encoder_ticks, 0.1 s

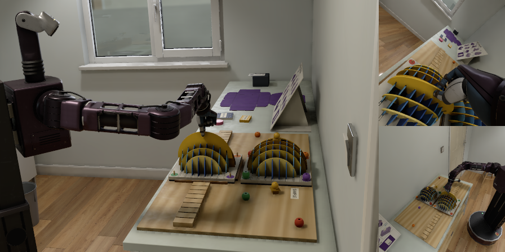R joints 80 47 -77 90 79 -58 6, 587 -148 173, 2 1 -100, 80 60 2, 0, tips 17 32 104, 18 43 104, 5 33 54, -8 32 49, -18 32 46. Torso joints 692. Base. Camera -277 -1426 683, 51 81 -30, 84 -54 -6
2953,2581,1175,3071,2944,1394,2113,0,17,32,104,18,43,104,5,33,54,-8,32,49,-18,32,46,692,0,0,2048

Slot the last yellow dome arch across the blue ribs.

2906,2613,1173,3101,2915,1491,2120,0,17,41,101,17,36,101,5,33,54,-8,32,49,-18,32,46,691,0,0,2048
